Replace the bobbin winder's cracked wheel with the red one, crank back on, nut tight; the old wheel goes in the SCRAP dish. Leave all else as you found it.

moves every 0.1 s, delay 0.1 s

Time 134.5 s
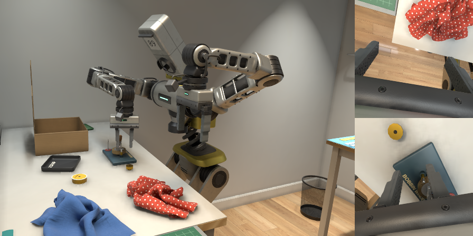C513 R447598544500600499401500485040e407537601 L510558454500600500450500586110e569514494

R482483535501506500500
R487488524501504500500
R494494513
hold
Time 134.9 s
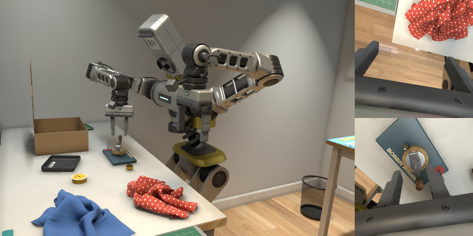C513 R441592557500600499400500493040e401533617 L510558454500600500450500586110e569514494

R500500500500501500500
hold
R500501500500500500500
R500502500
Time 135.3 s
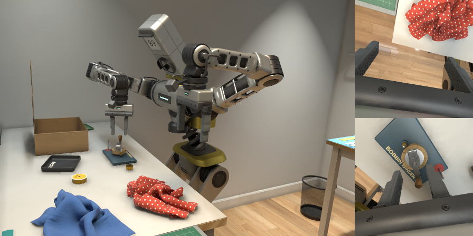C513 R440591558500600500400500494040e401533618 L510558454500600500450500586110e569514494

R499509500
R499517500
R500522500500501500500
R500524500
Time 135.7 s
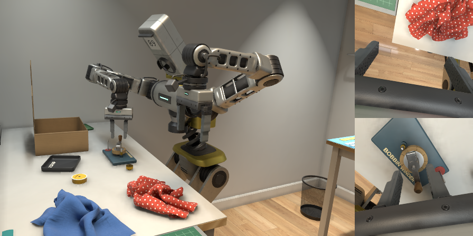C513 R440595558500600500400500493040e401535618 L510558454500600500450500586110e569514494

R500523500500501500500
R500519500
R500511500
hold
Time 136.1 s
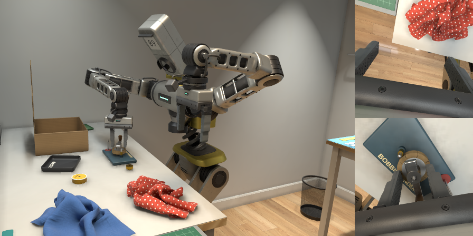C513 R440604558500600500400500495040e400540617 L510558454500600500450500586110e569514494

hold
R500500500500500500460
hold
hold
